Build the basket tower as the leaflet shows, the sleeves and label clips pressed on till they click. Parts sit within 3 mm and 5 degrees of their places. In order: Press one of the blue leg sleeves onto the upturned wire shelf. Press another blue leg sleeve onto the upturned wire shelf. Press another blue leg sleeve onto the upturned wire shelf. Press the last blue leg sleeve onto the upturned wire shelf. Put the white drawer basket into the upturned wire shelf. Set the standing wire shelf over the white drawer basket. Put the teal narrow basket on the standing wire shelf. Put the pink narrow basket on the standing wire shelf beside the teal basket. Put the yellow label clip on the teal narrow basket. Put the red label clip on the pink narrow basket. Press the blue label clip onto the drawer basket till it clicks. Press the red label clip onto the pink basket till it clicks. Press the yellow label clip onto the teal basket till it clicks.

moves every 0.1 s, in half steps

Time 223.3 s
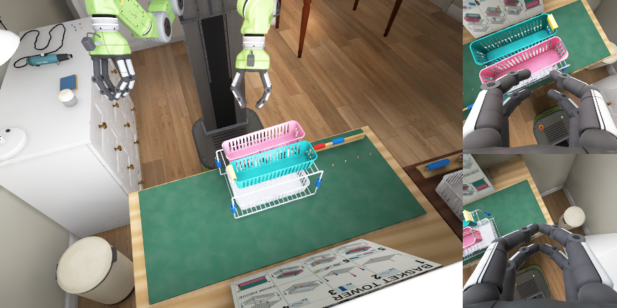C554 R416618389494585448401500512000t519492646i518505646m482505646r482492646e427620474 L504642400492585448401500515027t518522646i518478646m482478647r482522646e520626500

hold
hold
hold
hold
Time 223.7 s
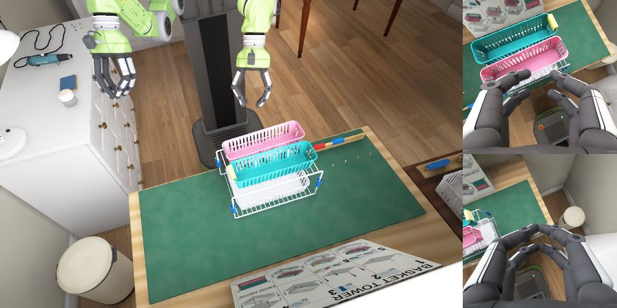C554 R417617389494585448401500512000t519492646i518505646m482505646r482492646e427620474 L504642400492585448401500515027t518522646i518478646m482478647r482522646e520626500

L537498508502510498500
L575496512505522497500e529500496
L605496515507530497500e541502488
L616498513507534497500e547496481
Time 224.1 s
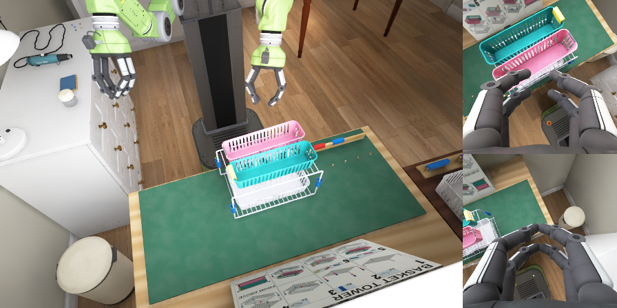C554 R416617389494585447401500512000t519492646i518505646m482505646r482492646e427620474 L517642402487586452404501528027t518522646i518478646m482478647r482522646e525626499

L620498512507536497500e552488478
L620502514507536497500
L618510513505538497500
L612522514504540499500
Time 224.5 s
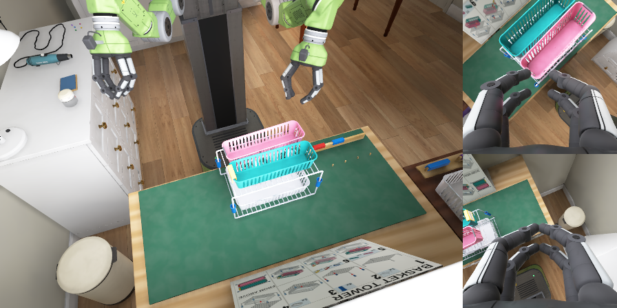C554 R417617389494585448401500512000t519492646i518505646m482505646r482492646e427620474 L541643404476589460415501552027t518522646i518478646m482478647r482522646e536623495

L597550513502542500500
L578578509500542500500
L552602507500542502500
L530610504500538502500
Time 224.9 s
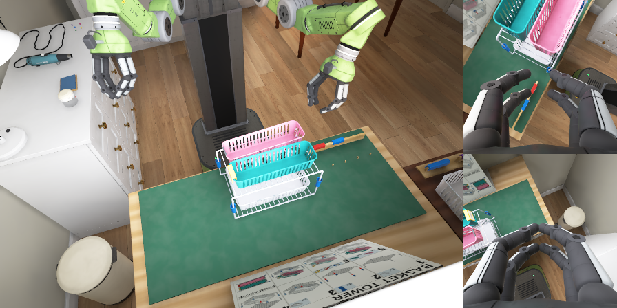C554 R417617389494585447401500512000t519492646i518505646m482505646r482492646e427620474 L558658406464589471435499576027t518522646i518478646m482478647r482522646e546624490

L518614502497536503500
L514616503495536503500
L516616503495534503500
L514612503495532505500
